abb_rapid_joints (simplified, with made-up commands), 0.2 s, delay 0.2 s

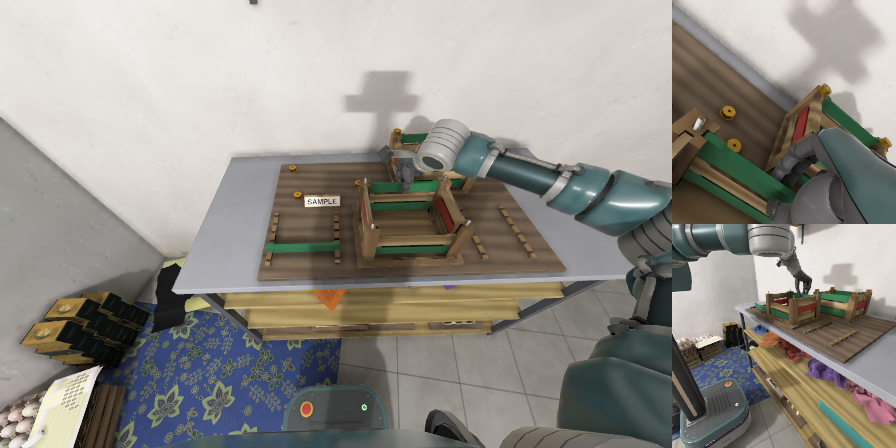R joints 91 56 -93 104 56 -65 57, 611 -223 935, 4 -2 -100, 100 -2 4, 15, tips 15 32 124, 24 61 125, 7 62 125, -10 41 63, -22 40 56. Torso joints 642. Base. Camera 130 -29 1359, 63 0 -77, -2 -100 -2
MoveAbsJ [90.7,55.7,-93.1,104.3,55.6,-65.1,57.2], v10, fine, tool0;
g_MoveTo 15.1;
Set_thumb [15.4,31.6,124.5];
Set_index [24.2,61.3,125.0];
Set_middle [6.9,62.3,125.4];
Set_ring [-10.1,40.8,62.8];
Set_little [-21.6,39.5,56.3];
Set_torso [641.7];
Set_base [0.0,0.0,0.0];

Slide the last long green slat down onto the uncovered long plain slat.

MoveAbsJ [93.0,55.6,-91.4,104.7,58.3,-67.9,55.8], v150, fine, tool0;
g_MoveTo 15.4;
Set_thumb [15.5,31.9,124.5];
Set_index [23.3,62.3,125.0];
Set_middle [5.9,62.3,125.4];
Set_ring [-10.1,40.9,65.3];
Set_little [-21.0,38.6,58.8];
Set_base [0.0,0.1,0.0];
